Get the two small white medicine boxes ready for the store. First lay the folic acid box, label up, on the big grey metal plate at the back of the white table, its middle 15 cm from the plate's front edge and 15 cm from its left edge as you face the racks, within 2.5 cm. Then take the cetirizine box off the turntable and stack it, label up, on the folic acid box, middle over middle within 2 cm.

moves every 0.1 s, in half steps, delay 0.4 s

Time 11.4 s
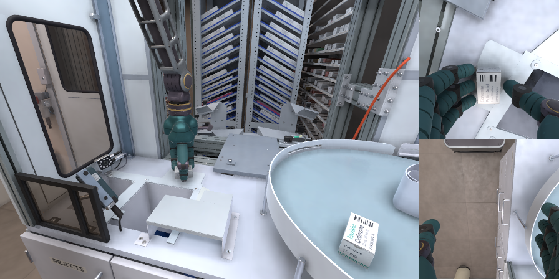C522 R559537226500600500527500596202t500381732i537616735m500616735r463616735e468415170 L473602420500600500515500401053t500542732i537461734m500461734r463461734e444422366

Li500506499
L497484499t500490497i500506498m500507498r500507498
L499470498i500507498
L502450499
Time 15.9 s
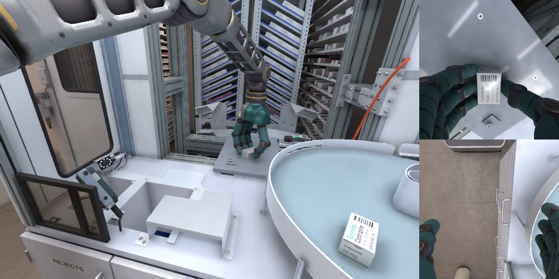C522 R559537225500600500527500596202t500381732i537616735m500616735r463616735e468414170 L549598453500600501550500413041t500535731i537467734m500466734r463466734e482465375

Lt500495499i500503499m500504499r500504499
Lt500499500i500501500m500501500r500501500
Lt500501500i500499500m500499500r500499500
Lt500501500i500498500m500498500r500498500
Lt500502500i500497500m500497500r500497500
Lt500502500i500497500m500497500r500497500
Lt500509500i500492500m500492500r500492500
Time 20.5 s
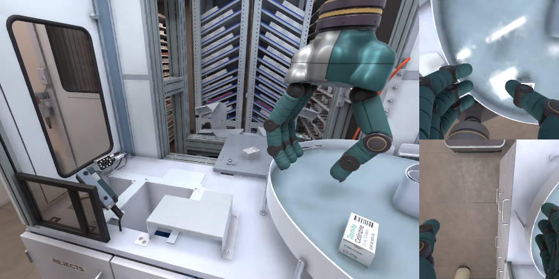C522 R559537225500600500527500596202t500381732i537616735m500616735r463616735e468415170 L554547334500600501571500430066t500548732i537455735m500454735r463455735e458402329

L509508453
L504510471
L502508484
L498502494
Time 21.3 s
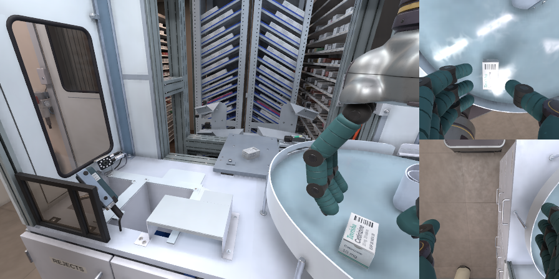C522 R559537226500600500527500596202t500381732i537616735m500616735r463616735e468415170 L561550307500600500573500431066t500548732i537455735m500454735r463455735e467404324

L499526498t500497499i500502499m500502499r500502499
L499540498t500498500i500502500m500503500r500503500
L499544498t500498500m500501500r500501500
L499540498t500494499i500503500m500503500r500503500
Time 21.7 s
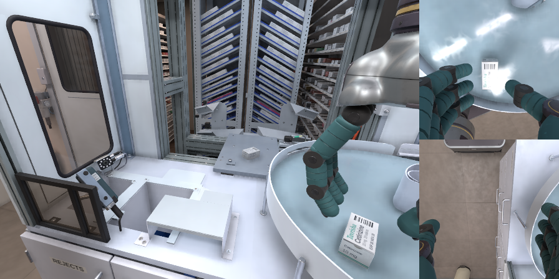C522 R559537225500600500527500596202t500381732i537616735m500616735r463616735e468415170 L561550307500600499572499431066t500548732i537455735m500454735r463455735e467404324

L498532497t500500501i500501500m500501500r500501500
L498522497t500496499i500503499m500503499r500503499e519514507
L498514497t500501501i500500501m500500501r500501500
Li500501500m500501500
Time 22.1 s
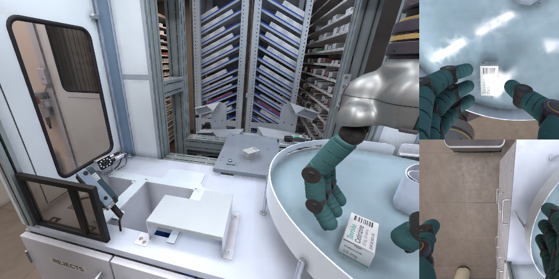C522 R559537226500600500526500596202t500381732i537616735m500616735r463616735e468415170 L561558307500600499572500431062t500546731i537456734m500456734r463457735e471406324

L497498499
hold
hold
Lt500497500i500502500m500503500r500502500
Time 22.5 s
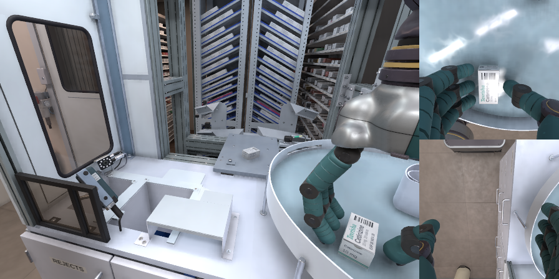C522 R559537226500600500526500596202t500381732i537616735m500616735r463616735e468414170 L562564306500600499573500431057t500544731i537458734m500458734r463459734e475408325

Lt500491500i500508500m500508500r500508500
Lt500488500i500512500m500512500r500512500
Lt500493500i500506500m500505500r500506500
Lt500496499i500501500m500502500
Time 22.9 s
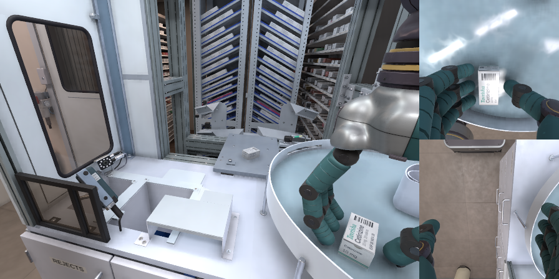C522 R559537226500600500527500596202t500381732i537616735m500616735r463616735e468414170 L562564307500600499572499431058t500545732i537458734m500458734r463458734e475408325

Lt500499500i500502500m500502500r500502500
Lt500497499i500501500m500501500r500501500
Lt500493498i500504499m500504499r500504499
Lt500488496i500505498m500505498r500505498
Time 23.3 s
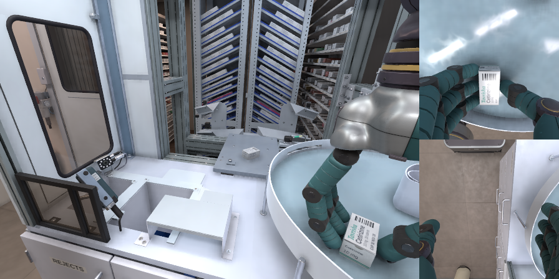C522 R559537226500600500527500596202t500381732i537616735m500616735r463616735e468415170 L562564307500600499573499431039t500535732i537468734m500468734r463468734e475408325

Lt500488496i500506498m500506498r500506498
L499494498t500489497
L499482498i500506499
L497464499r500506499
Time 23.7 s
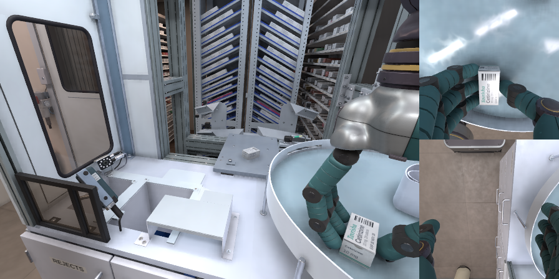C522 R559537226500600500527500596202t500381732i537616735m500616735r463616735e468415170 L562564307500600499573499431037t500533731i537468734m500468734r463469734e475408325

L494442506
L492426517
L485424546500502500500
L480436574
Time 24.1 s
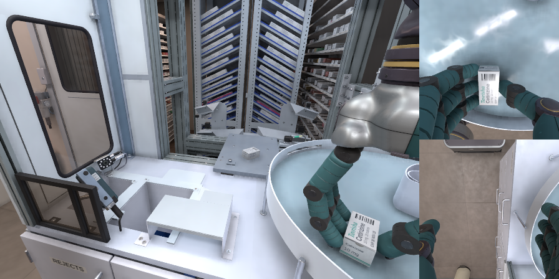C522 R559537226500600500526500596202t500381732i537616735m500616735r463616735e468415170 L562563307500600499573499431035t500532731i537469734m500469734r463469734e474408325

L474460597501504502500
L470482607499504503500
L468496610499504503500
L468498610501506502500
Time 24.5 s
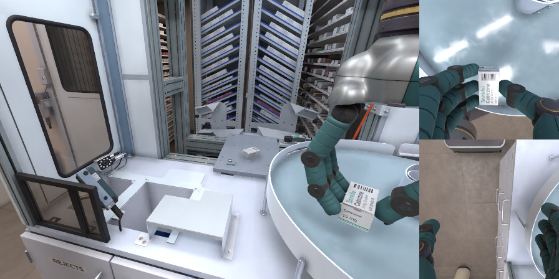C522 R559537225500600500526500596202t500381732i537616735m500616735r463616735e468415170 L560549313501600500572499431035t500532731i537469734m500469734r463469734e465403325

L468496610503506501500
L467496609502506499500
L465498610503506501500
L467498609503506501500
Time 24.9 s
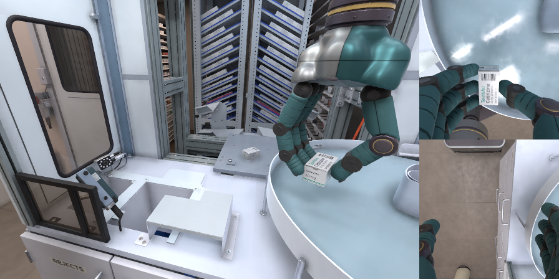C522 R559537226500600500527500596202t500381732i537616735m500616735r463616735e468415170 L554546335500600499569499428035t500532731i537469734m500469734r463469734e458402328

L469496608503506501500
L469496608503508501500e502516528
L467498609503508501500
L467498609502506499500
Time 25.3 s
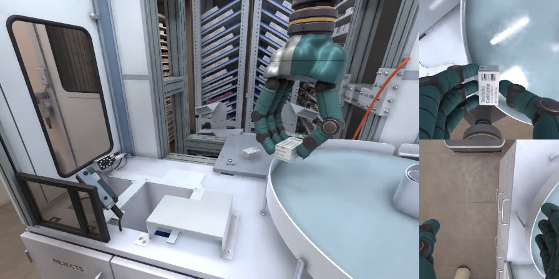C522 R559537226500600500526500596202t500381732i537616735m500616735r463616735e468415170 L548546358500600499566499424035t500532731i537469734m500469734r463469734e455402332

L469498608502506499500
L470498609503508501500
L475502610504508499500
L483506610504506499500
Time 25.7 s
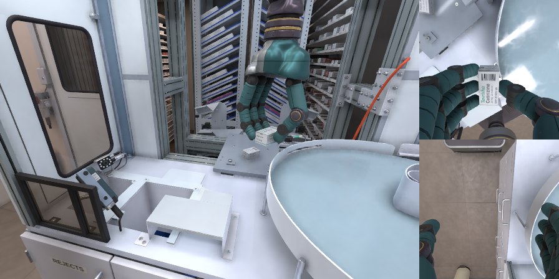C522 R559537226500600500526500596202t500381732i537616735m500616735r463616735e468415170 L542546381500600499561499421035t500532731i537469734m500469734r463469734e454405337

L493516608504506499500
L505524605503506501500
L517534604504506499500e543572560
L526540600503506498500
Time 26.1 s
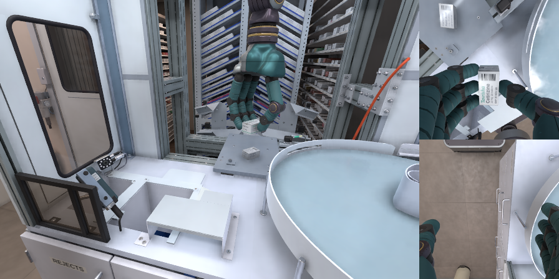C522 R559537226501600500526500596202t500381732i537616735m500616735r463616735e468415170 L537547404500600498556499417035t500532731i537469734m500469734r463469734e457409343

L533544596503506498500
L535546592
L534558583506504498500
L529570575
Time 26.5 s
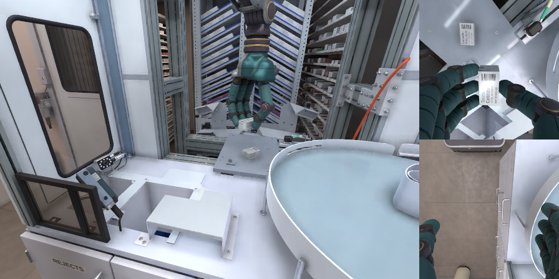C522 R559537226501600500526500596202t500381732i537616735m500616735r463616735e468415170 L539553427499600498552499415035t500532731i537469734m500469734r463469734e464421354

L521578553
L513576534
L508566516
L503554505
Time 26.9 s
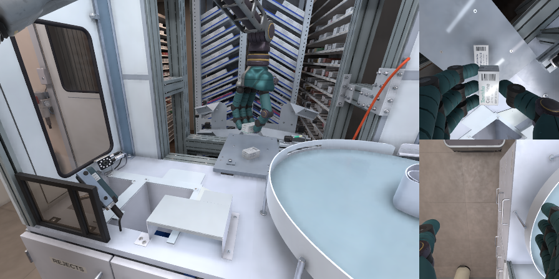C522 R559537226501600500526500596202t500381732i537616735m500616735r463616735e467414170 L546564446498600497549498413035t500532731i537469734m500469734r463469734e474442367

L502538499
L498524497
L498508497
L499500498
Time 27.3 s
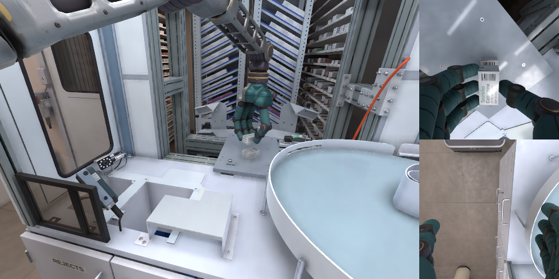C522 R559537226501600500526500596202t500381732i537616735m500616735r463616735e467414169 L549580453499600498549499413035t500532731i537469734m500469734r463469734e480458373

hold
L498496497
L498496497
L498500497
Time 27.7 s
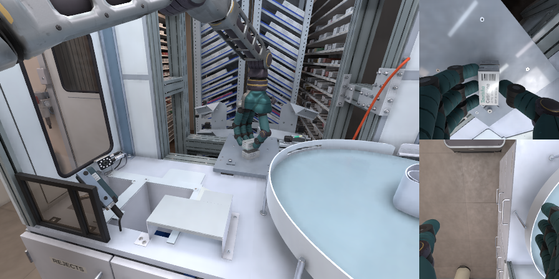C522 R559537226500600500527500596202t500381732i537616735m500616735r463616735e468415169 L549585453500600499549500413035t500532731i537469734m500469734r463469734e481460373

L499504498
L499506498
L499506498
L498504497
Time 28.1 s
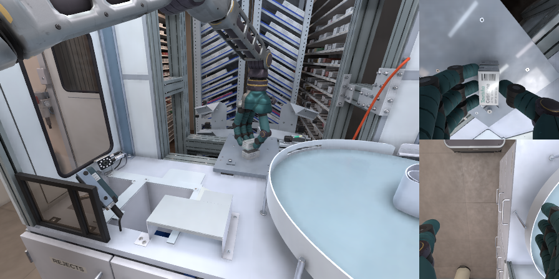C522 R559537226500600500527500596202t500381732i537616735m500616735r463616735e468415169 L549586453500600500549500413035t500532731i537469734m500469734r463469734e481460373

L498502497
L497500499
L497500499
L497500499
